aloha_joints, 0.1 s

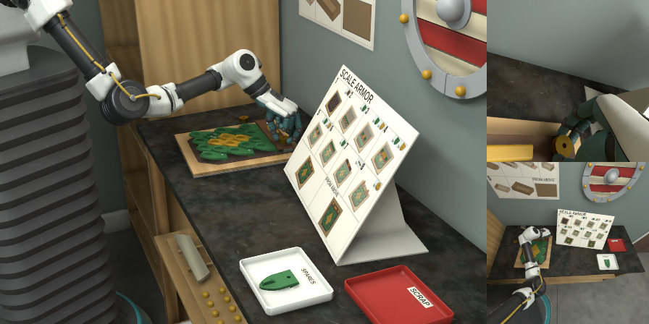R joints 13 30 81 -2 -74 56, 467 -521 50, -1 -1 -100, 53 -85 0, 20, tips 16 29 124, 24 64 125, 6 63 125, -10 40 59, -21 40 53. Torso joints 456. Base. Camera -688 -1567 748, 62 65 -44, 71 -71 -4
[0.227, 0.517, 1.413, -0.033, -1.287, 0.984, 0.20, 0.016, 0.029, 0.124, 0.024, 0.064, 0.125, 0.006, 0.063, 0.125, -0.010, 0.040, 0.059, -0.021, 0.040, 0.053, 0.456, 0.000, 0.000, 0.000]

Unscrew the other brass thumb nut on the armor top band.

[0.121, 0.654, 1.495, 0.294, -1.083, 0.611, 0.05, 0.014, 0.039, 0.121, 0.023, 0.056, 0.123, 0.006, 0.058, 0.123, -0.010, 0.041, 0.057, -0.021, 0.041, 0.052, 0.456, 0.000, 0.000, 0.000]
